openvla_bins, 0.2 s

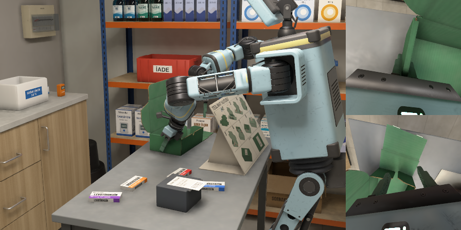R 115 -1 2194, -2 97 25, 100 0 6, 72. L -41 147 1978, -41 80 42, 46 -22 86, 9. Base. Camera 641, -1 -97 -24

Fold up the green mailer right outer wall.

144 130 156 129 56 116 166 129 130 118 127 124 127 1 128 128 128
